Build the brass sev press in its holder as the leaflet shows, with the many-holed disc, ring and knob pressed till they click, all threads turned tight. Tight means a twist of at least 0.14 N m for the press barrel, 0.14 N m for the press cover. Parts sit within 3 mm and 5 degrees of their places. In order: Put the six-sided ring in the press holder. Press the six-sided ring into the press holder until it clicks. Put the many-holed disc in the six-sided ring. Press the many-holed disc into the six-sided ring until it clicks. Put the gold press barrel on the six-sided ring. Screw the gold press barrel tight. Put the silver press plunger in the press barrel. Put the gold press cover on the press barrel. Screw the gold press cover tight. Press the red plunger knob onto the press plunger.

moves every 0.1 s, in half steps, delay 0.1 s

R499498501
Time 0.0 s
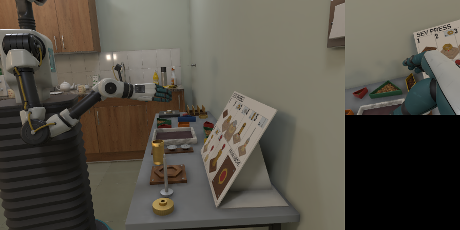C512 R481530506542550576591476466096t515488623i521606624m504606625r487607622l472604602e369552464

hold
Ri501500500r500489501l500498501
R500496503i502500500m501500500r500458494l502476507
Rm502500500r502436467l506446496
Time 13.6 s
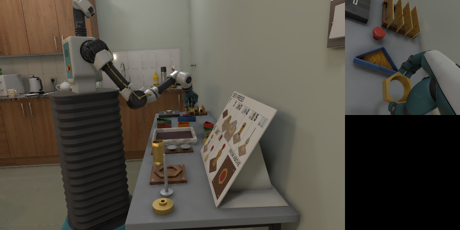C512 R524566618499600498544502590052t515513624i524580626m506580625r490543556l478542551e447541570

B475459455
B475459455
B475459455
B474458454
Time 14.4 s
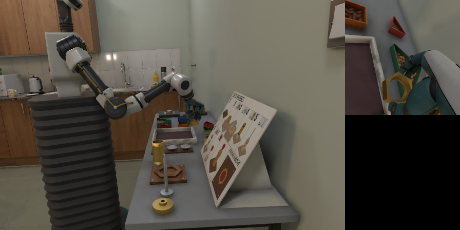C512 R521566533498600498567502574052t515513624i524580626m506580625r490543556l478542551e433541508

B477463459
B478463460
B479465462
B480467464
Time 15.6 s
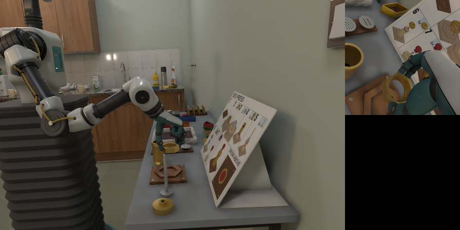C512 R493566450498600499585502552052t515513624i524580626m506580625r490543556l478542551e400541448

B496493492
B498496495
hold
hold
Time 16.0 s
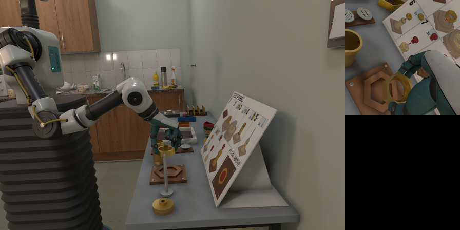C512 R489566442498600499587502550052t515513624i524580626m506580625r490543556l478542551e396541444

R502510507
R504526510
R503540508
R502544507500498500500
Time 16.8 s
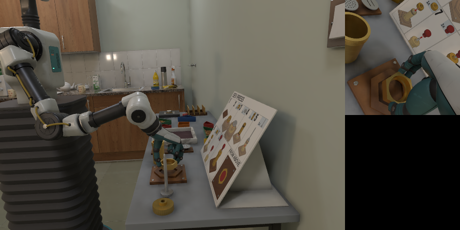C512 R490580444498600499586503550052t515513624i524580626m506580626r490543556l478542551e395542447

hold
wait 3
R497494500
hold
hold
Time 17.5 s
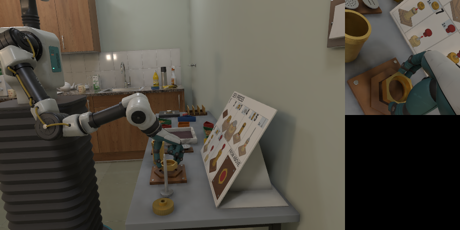C512 R490580444498600499586502550052t515513624i524580626m506580625r490543556l478542551e395542447

R497496503
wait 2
R497504503501500499500
R496512504503500497500
R496512504
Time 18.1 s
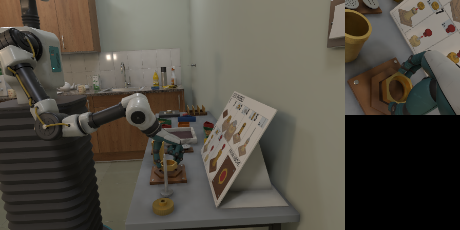C512 R490581444498600499586502550052t515513624i524580626m506580625r490543556l478542551e394543447

R497504503
R500502503t500518498i500491499
R499502501
R499502501
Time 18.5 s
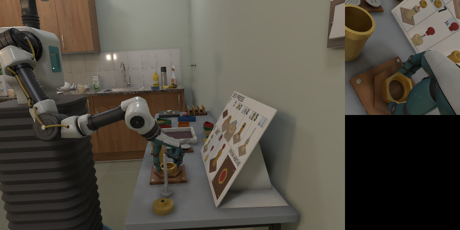C512 R490583444499600500586501550052t515513624i524580626m506580625r490543556l478542551e393543448

R499500501
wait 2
R497498503t500509499i500495499m500495499
Rt500501500i500500501m500499500
Rt500498500i500502500m500502500
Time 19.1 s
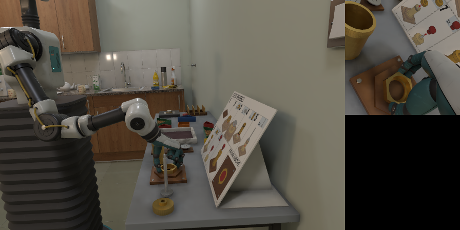C512 R490584444499600500586501550052t515512624i524579625m506580625r490543556l478542551e393543448

R499496501t500497500i500504500m500504500
hold
hold
hold
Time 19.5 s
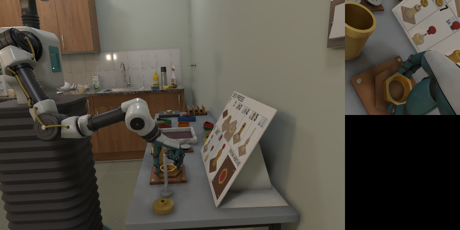C512 R490584444499600500586501550059t514509624i524583626m506583625r490543556l478542551e393543448

Rm500501500
R499488501500498500500
R497474503499498501500
R497472503r500500503l500499503
Rt500501500r500499504
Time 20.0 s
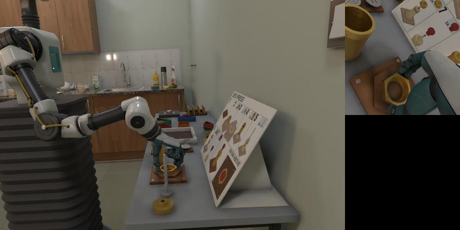C512 R490582444499600500586501551060t514509624i524584625m506584625r490543556l478542551e394543447

Ri499500500r500498507l501498506
Rl501499504
Rr500500504l500500503
Rt501510500i500495500m500495500r500500504l501499503
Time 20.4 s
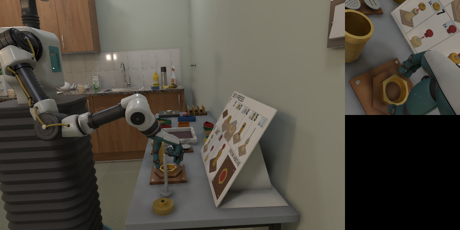C512 R490581445499600499586502551060t514509624i524584625m506584625r490541562l478540556e394543447

Rl501499503
Rt500504500i500495500m500495500
Rt500503500i500495500m500495500
Rt500499500i500499500m500499500
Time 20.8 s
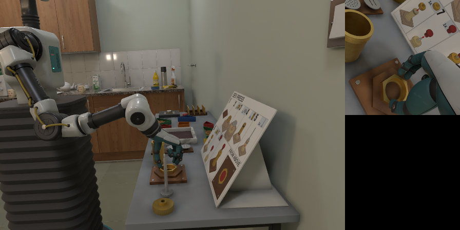C512 R490581445499600499586502551047t515517625i524579625m506579625r490541566l479539559e394543447

Rt500508499i500497499m500497499r500500499l500500499
Rt500502500i500498500m500498500r500499500l500501500
Rt500509498i500494499m500495499r500500499l500500499
Rt500499500i500501500m500501500r500500501l500500501
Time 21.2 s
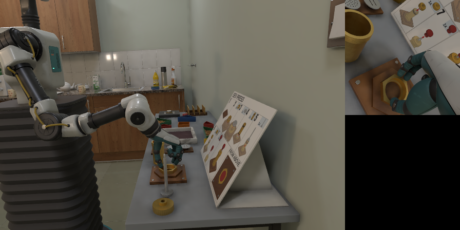C512 R490581445499600499586502551039t515521624i524575625m506576625r490540566l479539559e394543447

Rt500498500i500500501m500500501
Rt500495501i500502501m500501501
R499498501
hold
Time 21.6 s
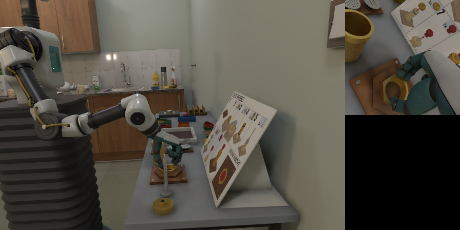C512 R490581445498600499586502551040t515520624i524575626m506575626r490540566l478539560e394543447

R499500501
R499504501
R499508501
R497512503
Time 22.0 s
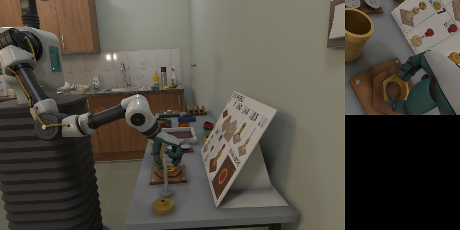C512 R490582444499600499586502551040t515519624i524575626m506575625r490540567l478539560e394543447

R496516501
R494522500
R494528500t500501500
R494530500t500502500
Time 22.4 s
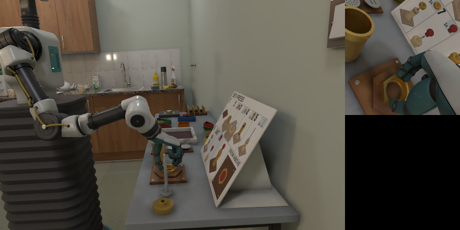C512 R490582445500600499586500551041t515518624i524574626m506573624r490540567l478539560e394543448

hold
R493516499t500503500m500502503
R493494499m500503503
R494486500t500503500i500500499m500502503
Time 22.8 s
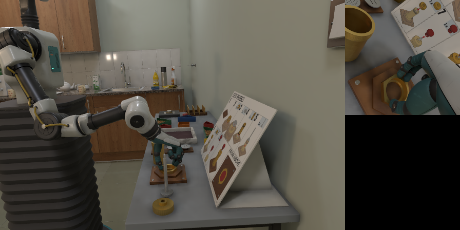C512 R490582445501600499586500551041t515518624i524575626m506574624r490540567l478539560e394543448

R497488503t500501500
Rt500499500
Ri500500501m500499499
Ri500500501
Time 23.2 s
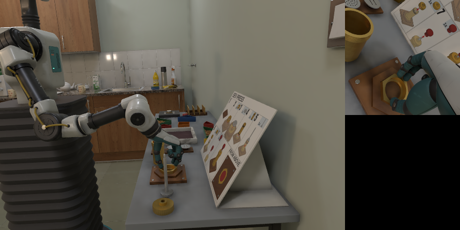C512 R490581444499600499586502551040t515520624i524574625m506576627r490540567l478539560e394543447

hold
Rt500494500i500505500m500505499
Rt500488500i500511500m500511500
Rm500510500
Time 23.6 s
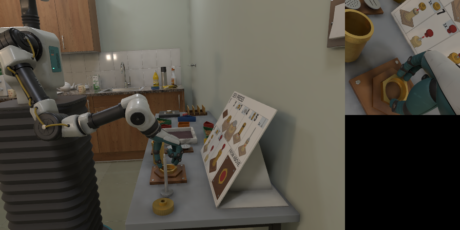C512 R490581445498600499586502551046t515517624i524577626m506577625r490540567l478539560e394543447

R499494501
Rt500498500
R499496501
hold
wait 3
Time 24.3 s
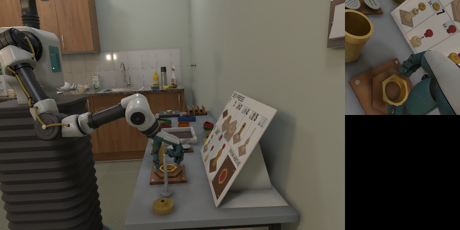C512 R490581444499600499586502551063t515508624i524585626m506586626r490540567l478539560e394543447

R499500501
R499508501
R497514503
R497516503
R499514501
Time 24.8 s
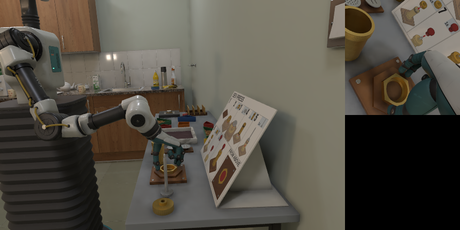C512 R490583444498600499586502551063t515508624i524585626m506586626r490540567l478539560e394543448

R499506501
Rm500501500
hold
hold
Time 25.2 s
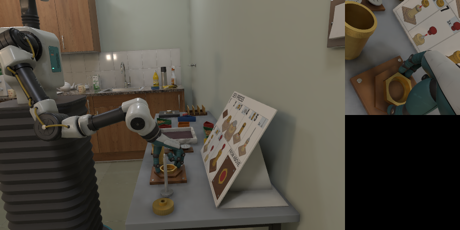C512 R490584445499600499586501551062t515508624i524585626m506585625r490540567l478539560e394543448

Rt500512500i500489500m500488500
hold
Rt500511500i500489500m500488500
Rt500504500i500502500m500499500r500500499l501500499
Rt501513498i499499499m500496498r500500497l501500498
Rt501522497i499495499m500492498l501500497
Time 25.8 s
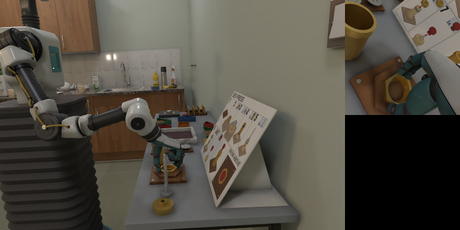C512 R490584445499600500586501551053t515511625i524579626m507579626r490540567l478539560e394543448

Rt501523496i499492499m500490497r500500497
Rt502523496i499489499m499487497r500500497l501500497
R499498501r500500497
R499494501r500500497l500500498
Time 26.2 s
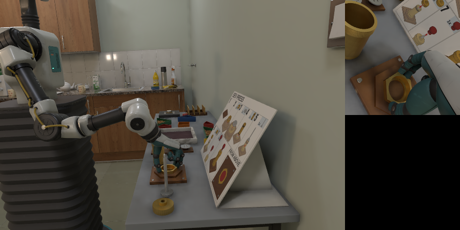C512 R490584444499600500586501551052t515513624i524580625m507580625r490540563l479539557e394543448

R499490501r500500497l500500498
R499484501
R499482501r500501497l500501498
hold
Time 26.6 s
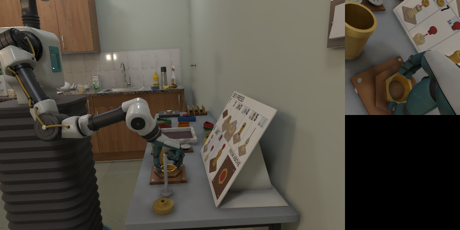C512 R490584444498600500586502551052t515513624i523580625m506580625r490540559l479539554e394543448

hold
Rt501522496m500486497r500501498l500501498
Rt500514497i500491499m500489499
R497504500t500507499i500492499m500494500r500501499l500501499
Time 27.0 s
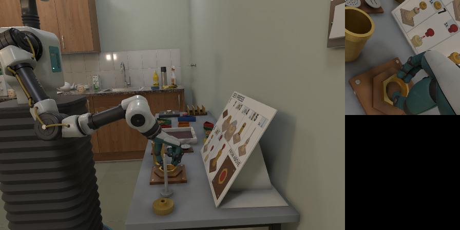C512 R490582445499600499586501551022t517533621i523571624m506568622r490541557l478540552e394543447

R499506501t499486504i501503501m500506503r500499507l501498506
R497504503
R497500503
R500496503i501506501m501507502l500500502
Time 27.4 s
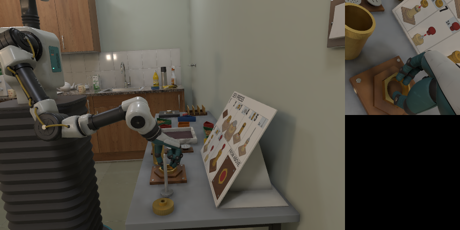C512 R490583444499600499586502551023t516529623i523567624m506566624r490540562l479539556e394543447

Rt499491501i501507501m501507502r500500502l500500502
R500498503t499490501i501507501m501508502
Rt499490501i501508501m501509502r500500502l500500502
Rt499489501m501509502
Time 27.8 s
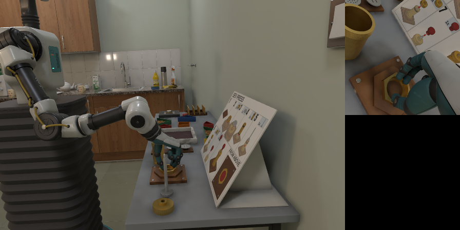C512 R490583444499600499586502551026t516527623i523568624m506568624r490540565l479539559e394543447

R497500503t499482501i500516501m500516502r500500501
R497494503t499470500i500527500m500527501
R496490501t499467499i500530499m500529500
R501490504t500487499i500529498m500526499
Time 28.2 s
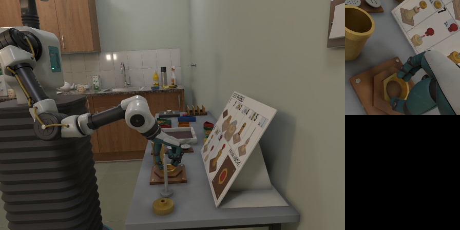C512 R489582444498600499586502551047t515513625i523574625m506577625r490540566l479539560e394543447

Rt500504500i500503499m500502499
R500494503t500510501i500491501m500490500
Ri500488502m500488501
hold
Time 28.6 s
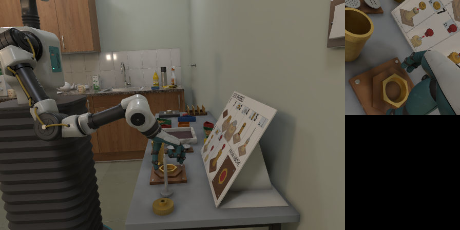C512 R490581444498600499586502551076t515503624i523594624m507595625r490540566l479539560e394543447

hold
hold
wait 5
R499498504
hold
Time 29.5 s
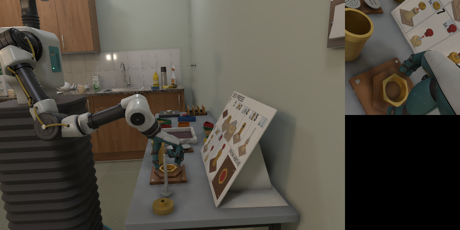C512 R490581444499600499586502551067t515506624i523588626m506588625r490540566l479539560e394543447

hold
hold
R497500500
R497506497
R497510497
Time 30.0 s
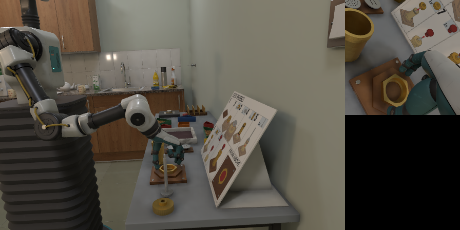C512 R490581444499600499586502551067t515506624i523588626m506588625r490540566l479539560e394543447

R499510501
R497508503
R497506503
hold
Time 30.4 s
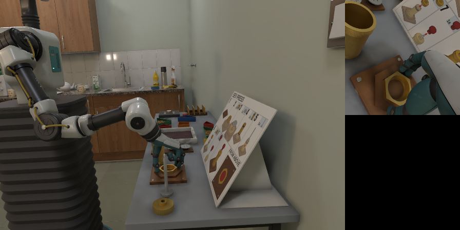C512 R489584444498600499586502551067t515506624i523588626m506588625r490540566l479539560e394543447

hold
Rt500506500i500495500m500494500
Rt500512500i500489500m500488500
Ri500489500
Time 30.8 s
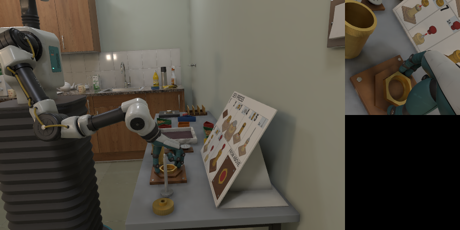C512 R490584444499600499586501551062t515509624i523586626m506586625r490540566l479539560e394543447

R497500500t500511500i500489500m500489500
Rt501503500i500500499m500498500
Rt501512498i500497499m500495498r500500498l500500498
Rt502521497i499493499m499491498r500500497l501500497
Rt501522496i499491499m499489497
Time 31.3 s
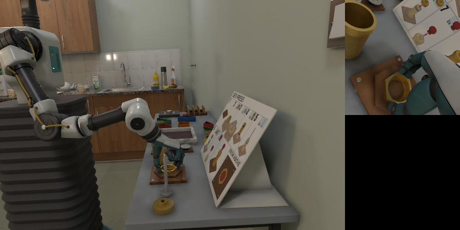C512 R490584444499600499586501551053t515513624i524581625m507581625r490540565l478539559e394543447

Rt501522496i499489499m499487498r500500497l501501497
R499498501499500501500i499488499r500500497
Rl500500498
Rr500500497l500500498
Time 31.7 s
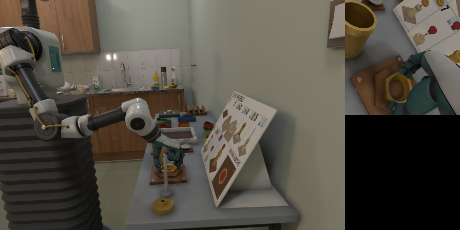C512 R490584444499600499586501552052t515514624i523581625m506581625r490540561l479540556e394543447

R497498500
R497496500i499489499r500501497l500501498
hold
R497490500
R497486500r499501498l500501498
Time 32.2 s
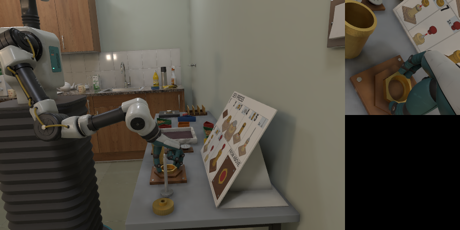C512 R490584444499600499586501552052t515514624i523581625m506581625r491541558l479540553e394543447

hold
R499486501
hold
hold
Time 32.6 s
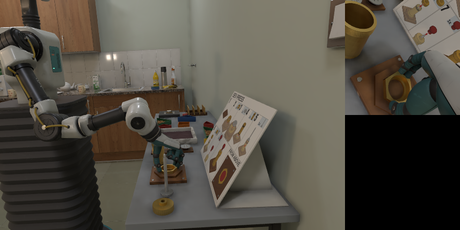C512 R489584444498600499586502551052t515515624i523581626m506581626r490542556l478541551e394543447

Rt501516498i500491499m500489498r500501500
Rt500505500i500497500m500496500
Rt500499500i500501500m500501500r500499500
Rt500496500i500503500m500503500r500499500
Rt500494500i500505500m500505500
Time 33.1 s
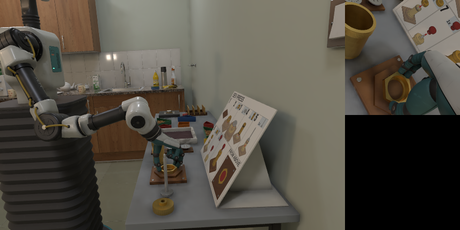C512 R489583444498600499586502551054t515514624i523583626m506583626r490542556l478541551e394543447

R499496501t500492500i500507500m500506499r500500503l500500503
Ri500503500m500503499r500499504l500499503
Rr500499507l501498506
Rm500499500l500499504
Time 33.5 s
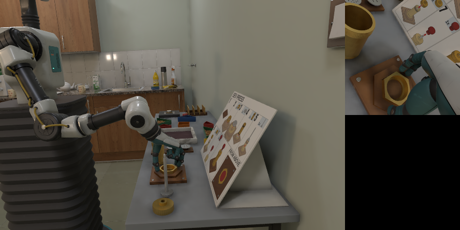C512 R489583444498600499586502551067t514507624i524588626m506588625r490541559l478541553e394543447

Ri500499500r500499503l500500503
R497492503r500500502l500500502
R497474503500496500500r500500502
R499452507500492500500
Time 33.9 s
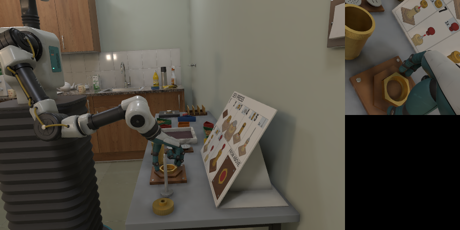C512 R489582444498600499586502552066t515506624i523587626m506587625r490540564l478540558e394543447

R500432523500480500500r500500502l501500501
R502426544500468500500
R504432568500462500500
R504446585500460500500
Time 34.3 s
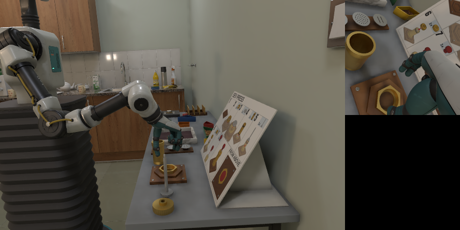C512 R490568450499600499575502566066t515506624i523587626m506587625r490540566l479540559e398540447

R504462593500458500500
R504474596501458501500
R503486598501460501500
R505492599501460499500
